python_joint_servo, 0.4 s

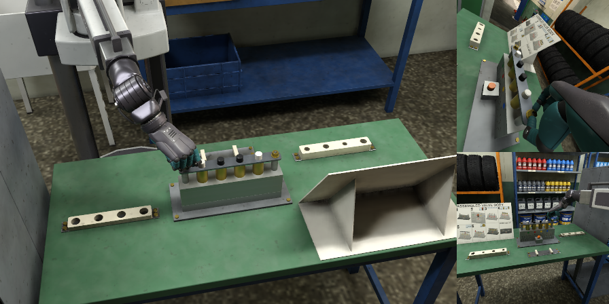R joints -10 85 60 27 -58 -48, 642 190 152, 1 0 -100, 65 76 1, 0, tips 17 35 104, 19 60 105, 7 33 70, -8 29 64, -17 31 57. Torso joints 715. Base. Camera 1531 130 1014, -72 14 -68, 21 98 -1
arm.servo_j([-0.177, 1.490, 0.060, 0.466, -1.004, -0.840])
arm.gripper.move(0.000)
arm.move_thumb(0.017, 0.035, 0.104)
arm.move_index(0.019, 0.060, 0.105)
arm.move_middle(0.007, 0.033, 0.070)
arm.move_ring(-0.008, 0.029, 0.064)
arm.move_little(-0.017, 0.031, 0.057)
torso.move(0.715)
base.move(0.000, 0.000, 0.000)

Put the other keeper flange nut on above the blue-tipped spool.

arm.servo_j([-0.311, 1.482, 0.028, -0.115, -0.834, 0.188])
arm.move_thumb(0.018, 0.038, 0.102)
arm.move_index(0.020, 0.053, 0.101)
arm.move_ring(-0.008, 0.029, 0.063)
arm.move_little(-0.017, 0.031, 0.058)
